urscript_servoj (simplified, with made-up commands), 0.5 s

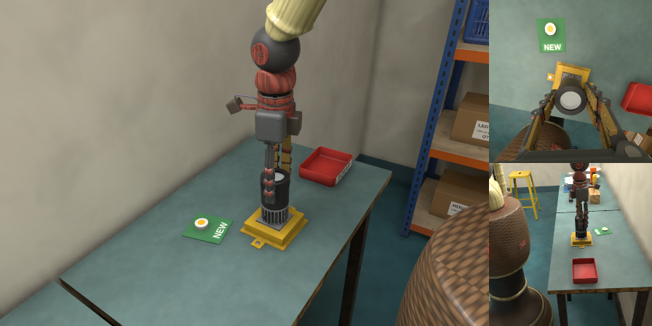R joints -18 7 39 104 0 30 158, 473 144 114, 0 0 -100, 65 -76 0, 58. Torso joints 247. Camera -47 497 567, 74 -41 -54, -50 -86 -4
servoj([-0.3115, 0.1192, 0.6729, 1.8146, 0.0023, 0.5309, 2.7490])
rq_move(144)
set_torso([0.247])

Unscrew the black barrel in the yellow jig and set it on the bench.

servoj([-0.3136, 0.1228, 0.6720, 1.8117, -0.0042, 0.5343, 2.4597])
rq_move(162)
